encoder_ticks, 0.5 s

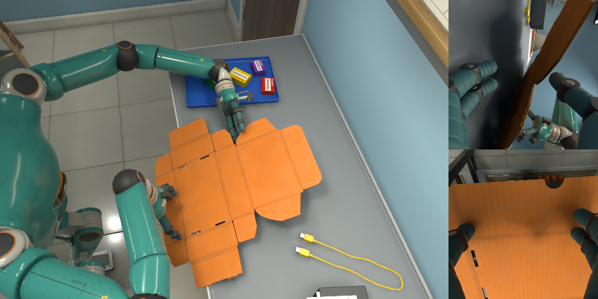R joints 117 65 -78 137 72 -84 10, 437 -101 -1, 35 5 -94, -3 100 4, 111, tips 0 -64 145, 12 63 146, -12 63 146. L joints 94 56 -60 57 -17 64 -93, 673 93 55, 8 -98 -16, 2 -16 99, 58, tips 0 38 146, 12 -37 147, -12 -37 147. Torso joints 313. Base. Camera 466 -567 991, 13 54 -83, 98 -21 1
3382,2787,1163,3609,2872,1090,2158,111,0,-64,145,12,63,146,-12,63,146,3114,2688,1363,2699,1855,2772,988,58,0,38,146,12,-37,147,-12,-37,147,313,0,0,2048

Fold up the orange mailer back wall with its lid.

3382,2787,1159,3609,2871,1094,2158,110,0,-64,145,12,63,146,-12,63,146,3144,2620,1339,2711,1849,2698,981,59,0,38,146,12,-37,147,-12,-37,147,313,0,0,2048
